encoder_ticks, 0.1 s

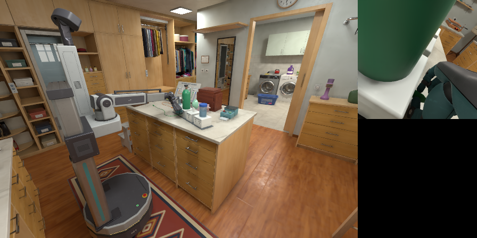R joints -5 83 186 -38 -83 111, 748 -51 916, 20 -1 -98, -13 -99 -2, 0, tips 18 36 105, 19 60 103, 7 32 70, -7 28 63, -17 31 56. Torso joints 688. Base. Camera -150 -1196 1475, 56 73 -39, 79 -62 -3
1986,2993,186,1617,1103,3315,0,18,36,105,19,60,103,7,32,70,-7,28,63,-17,31,56,688,0,0,2048

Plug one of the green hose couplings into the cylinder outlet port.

1986,2992,186,1618,1103,3315,0,18,33,105,18,64,104,7,32,70,-8,28,63,-17,31,58,688,0,0,2048
